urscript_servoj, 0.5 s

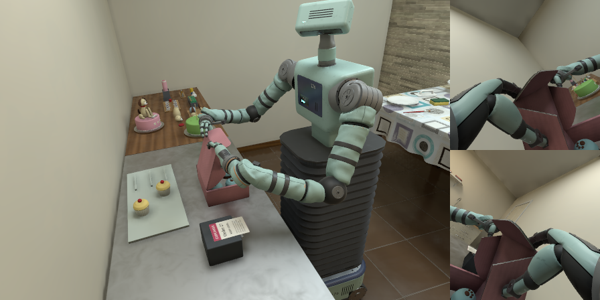R joints 30 30 -14 92 128 -62 -41, 507 -84 201, 14 78 -60, 30 55 78, 73, tips 12 -4 104, 18 82 105, 4 82 105. L joints 29 24 -9 94 121 -66 -36, 505 73 202, 15 -78 -60, -30 54 -78, 73, tips 11 4 105, 17 -82 105, 3 -82 105. Torso joints 289. Base. Camera 672 977 713, -19 -86 -47, -96 26 -9
servoj([0.5275, 0.5305, -0.2359, 1.6104, 2.2326, -1.0821, -0.7072]) # right
rq_move(23) # right
set_thumb([0.012, -0.004, 0.104]) # right
set_index([0.018, 0.082, 0.105]) # right
set_middle([0.004, 0.082, 0.105]) # right
servoj([0.5038, 0.4247, -0.1549, 1.6366, 2.1145, -1.1521, -0.6259]) # left
rq_move(25) # left
set_thumb([0.011, 0.004, 0.105]) # left
set_index([0.017, -0.082, 0.105]) # left
set_middle([0.003, -0.082, 0.105]) # left
set_torso([0.289])
set_base([0.000, 0.000, 0.0000])

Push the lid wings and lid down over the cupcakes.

servoj([0.3247, 0.3939, -0.1299, 1.7068, 2.2657, -1.1913, -1.1510]) # right
rq_move(34) # right
set_thumb([0.014, -0.001, 0.105]) # right
servoj([0.3105, 0.2970, -0.0792, 1.7292, 2.1669, -1.2486, -1.0835]) # left
rq_move(35) # left
set_thumb([0.014, 0.000, 0.104]) # left
set_base([0.000, 0.000, -0.0004])
